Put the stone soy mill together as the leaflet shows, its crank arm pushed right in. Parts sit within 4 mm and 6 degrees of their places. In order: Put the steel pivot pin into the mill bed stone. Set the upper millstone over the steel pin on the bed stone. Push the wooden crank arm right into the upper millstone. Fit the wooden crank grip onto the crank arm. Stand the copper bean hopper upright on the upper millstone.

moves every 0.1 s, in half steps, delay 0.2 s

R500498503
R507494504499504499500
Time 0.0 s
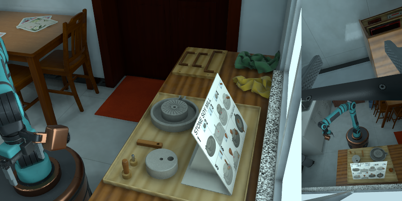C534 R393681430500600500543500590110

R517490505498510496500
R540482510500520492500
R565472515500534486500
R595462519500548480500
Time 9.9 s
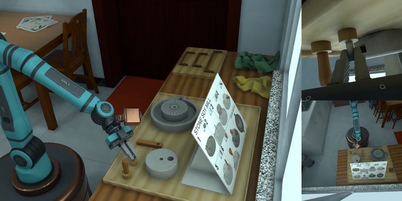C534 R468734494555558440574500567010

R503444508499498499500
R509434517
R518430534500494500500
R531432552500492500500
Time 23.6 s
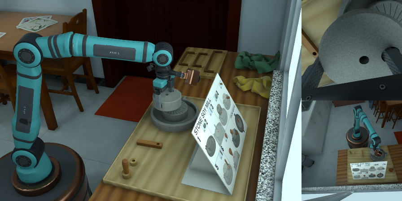C534 R504708557499600499552501585093

R519514526503486500500
R509506511
R500498503
hold
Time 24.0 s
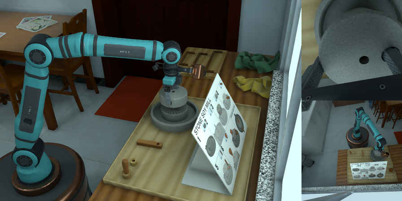C534 R512713567499600499536501593093

R497488500503500497500
hold
R499488499
hold
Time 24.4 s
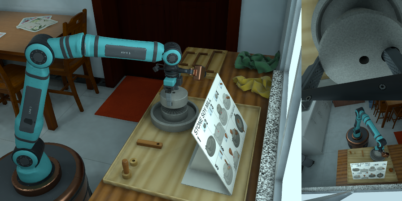C534 R512714567499600500536501593093

R499492499
R497496500504500498500
R497504500
R497510500
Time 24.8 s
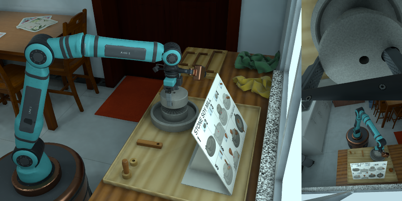C534 R512715567500600500536500593093

R499516499
R499516499
R499514499
R497510500
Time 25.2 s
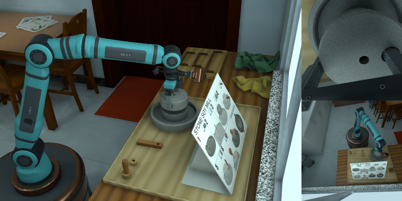C534 R512719567500600501536499593093

R497506500
R497500500
hold
hold
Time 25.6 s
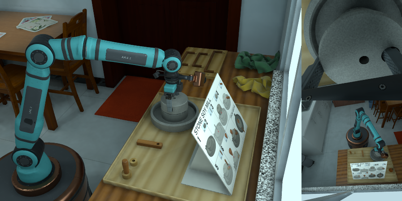C534 R512723567500600500536500593093

R499488499
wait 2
R497488500
R497496500500500500510
R497496500500500500507
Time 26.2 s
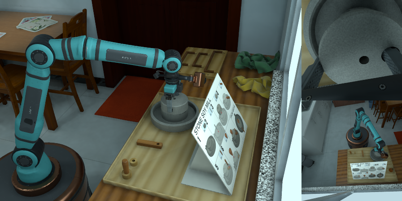C534 R512723567500600501536500593093

hold
hold
hold
hold
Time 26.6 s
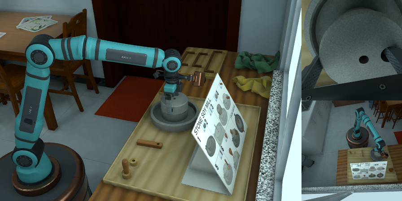C534 R512722567500600500536500593103

hold
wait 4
R497498497501500499500
hold
hold
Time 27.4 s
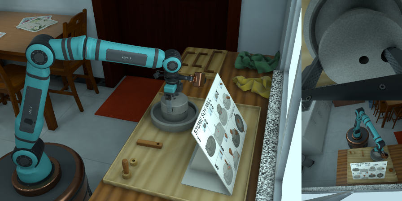C534 R512723567500600501536499593100

hold
R497490500
R497482500
R497464500
R496448499
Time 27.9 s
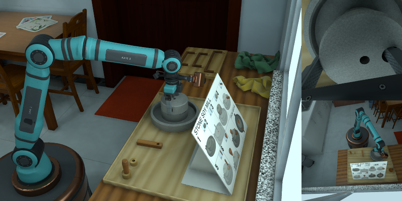C534 R512723567500600501536499593100

R491430492498500496500
R483422481497498492500
R469430463494498486500
R455448443492498479487
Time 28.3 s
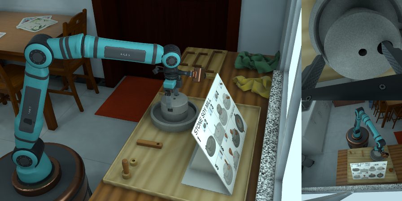C534 R512713566502600500536499593100

R443474424489498473500
R433498411488498469474
R431522407488498466500
R431540407488498466485
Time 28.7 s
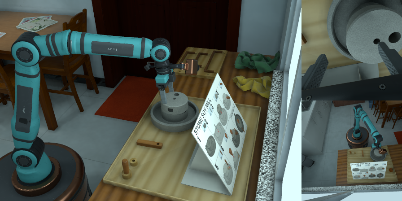C534 R504705556514599496534499594077

R434554410488498466500
R440566412486496468494
R446574418488496466500
R454580423488498466500
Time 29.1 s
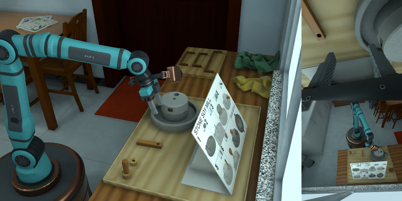C534 R492713539534593489533499594052

R463578434488498469500
R475572445489498473500
R485554464492498482500
R492536476495500487500
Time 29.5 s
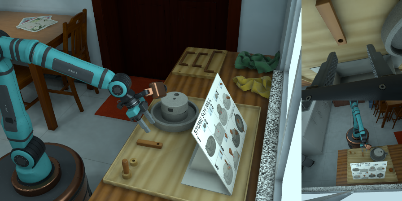C534 R485726527551585484531499595052

R497518489
hold
hold
hold
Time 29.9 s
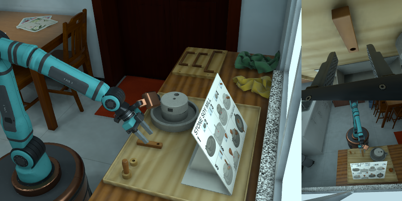C534 R483734522559579481530500595052

R503502500
R510508498500500500490
R518520495
R522528494499500499485
R524530492
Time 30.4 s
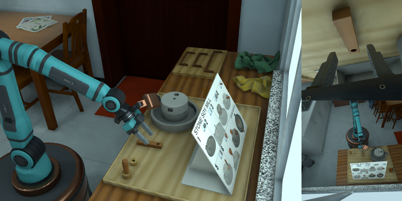C534 R485735522558579481531500595042

R521528492
R515522495
R508512497
R504504498
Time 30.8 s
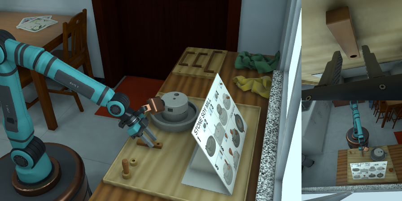C534 R489741520559579481531500595036

hold
hold
R497498500500500500464
hold
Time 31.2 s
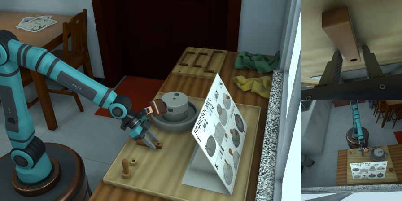C534 R490742520559579481531500595036

hold
hold
hold
hold
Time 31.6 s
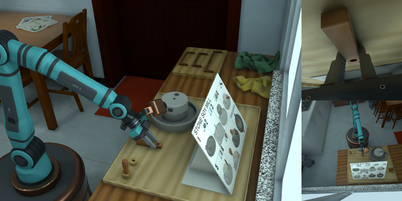C534 R490742520559579481531500595023

R500492500
R500486500500502500500
R499474499500506500500
R499464499500514500500
R499454499500526500500
R500450497500536500500
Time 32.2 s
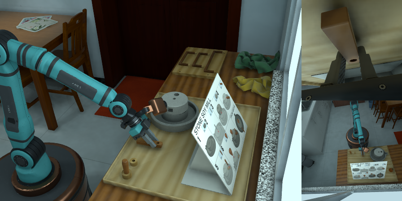C534 R490740520558579480533500594023

R500450497500548500500
R501450496500556500500
R506452497499562499500
R507454498499564499500
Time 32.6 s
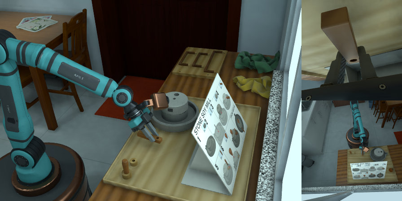C534 R490731519550579465558500582023

R510458501497564500500
R511460505499564501500
R514462511500564500500
R516468515500564500500
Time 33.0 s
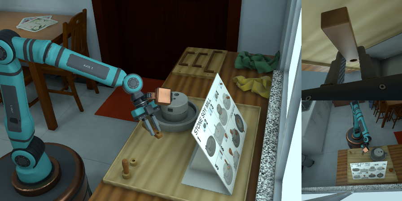C534 R492724519535579449582500558023

R517474519500562500500
R518480522499562501500
R518488528499562501500
R515496534499562501500
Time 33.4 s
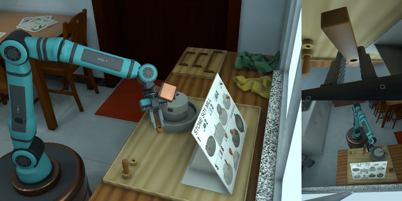C534 R495718523511579439598500517023

R514504535500560500500
R511510538500556500500
R508512535500546500500
R506514531501534501500
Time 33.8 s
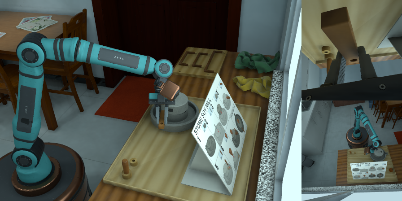C534 R499719529488578439598500480023

R503510523501520501500
R502506516
R500502508
hold
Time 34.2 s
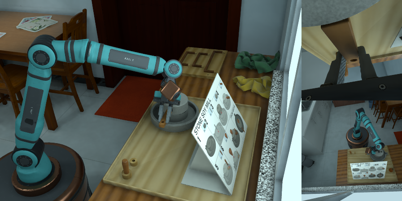C534 R500721534478579442594501465023

hold
R499498499
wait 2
R500496503
R502496507
R505496515499500499500
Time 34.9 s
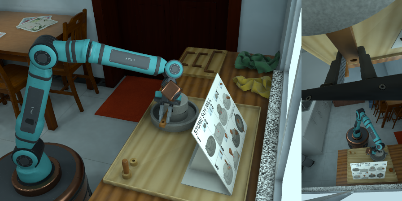C534 R500722534478579442594501465023

R505496521
R506496525
R508498527
R509498528
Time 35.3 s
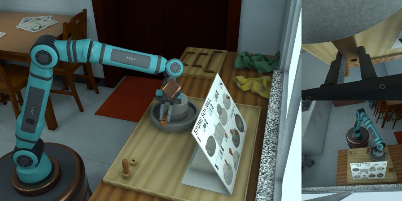C534 R501722537478578442594500465023

R509498528
R508498524
R506498520
R503498514
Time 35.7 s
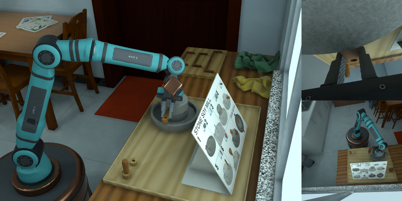C534 R503722542478578442594500465023

R502498510
hold
hold
R499498499
hold
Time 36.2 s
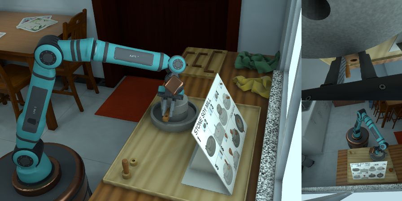C534 R504722544478578442594500465023

hold
hold
R497498500500500500521
hold
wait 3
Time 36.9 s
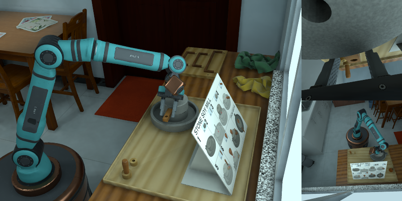C534 R504722544478578442594500465044

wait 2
R500490506
R502484513
R500470514
R493460510497498500500
R477454489496494502500
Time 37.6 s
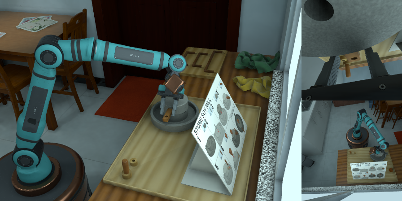C534 R505720546478578442594500465044

R458460466493488502500
R439474434492484503500
R423488413489482503503
R417504399487482502500
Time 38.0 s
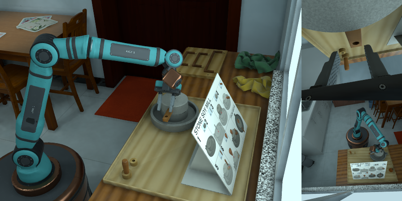C534 R499713541481576438596500471044

R414512393487482502503
R417518393487482502500
R418522392486480503500
R421526392486480503500
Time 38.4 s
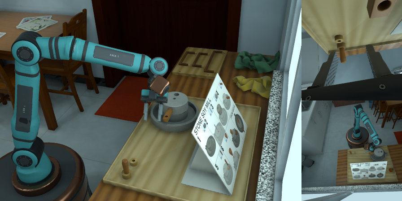C534 R484715523487571430598500481050

R422530390486480500500
R425534390487482499500
R429538391487482499500
R440538398489482500500
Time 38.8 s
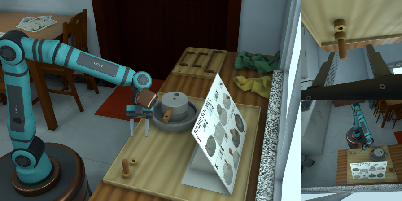C534 R472720506494565424600500492050

R451538412489484500500
R466530434492488500500
R479522458494492500500
R490510479
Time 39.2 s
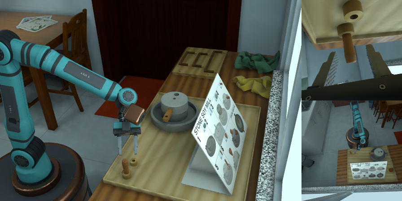C534 R462727489502560420600500503050

hold
hold
hold
R501500493499500499500
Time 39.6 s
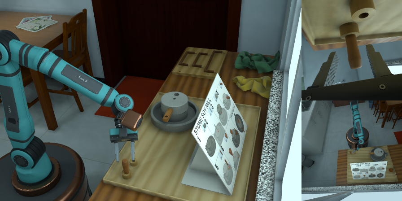C534 R460729485504559419600500505050

R501506484499500499494
R501514473
R499520466500500500494
R499522463
R501522465
